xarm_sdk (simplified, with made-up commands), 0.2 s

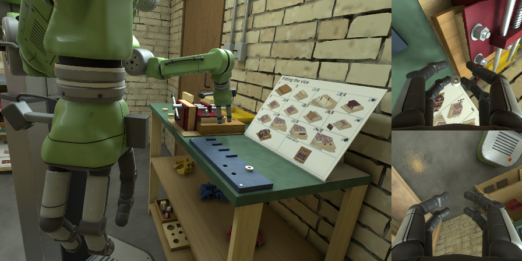R 467 -385 961, 0 0 -100, -35 94 1, 27, tips 18 -22 147, 18 22 147, -18 22 147, -18 -22 147. L 387 360 939, -1 55 -84, -37 78 51, 34, tips 18 25 147, 18 -25 147, -18 -19 149, -18 15 147. Base. Camera 646 -554 1153, -37 88 -29, 91 40 8
right.set_servo_cartesian([467.3, -385.4, 961.3, 179.7, -0.1, -159.8])
right.set_gripper_position(183)
right.move_thumb(18.1, -21.6, 147.0)
right.move_index(18.4, 21.6, 146.6)
right.move_middle(-18.4, 21.7, 146.5)
right.move_ring(-18.4, -21.7, 147.0)
left.set_servo_cartesian([386.9, 359.6, 938.5, 148.6, 11.1, -161.2])
left.set_gripper_position(230)
left.move_thumb(18.5, 24.9, 146.8)
left.move_index(18.4, -25.2, 146.5)
left.move_middle(-18.4, -18.6, 149.1)
left.move_ring(-18.4, 15.1, 147.2)
base.move(0.0, 0.0, 0.0)

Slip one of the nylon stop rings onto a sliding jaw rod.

right.set_servo_cartesian([468.3, -385.4, 961.0, 179.7, -0.2, -159.8])
right.set_gripper_position(184)
right.move_index(18.4, 21.7, 146.5)
right.move_middle(-18.4, 22.1, 146.5)
right.move_ring(-18.4, -21.8, 147.1)
left.set_servo_cartesian([401.7, 377.0, 942.1, 154.1, 13.7, -147.3])
left.move_thumb(18.5, 25.4, 147.1)
left.move_index(18.4, -25.4, 147.0)
left.move_middle(-19.4, -15.5, 148.4)
left.move_ring(-18.4, 13.4, 146.2)
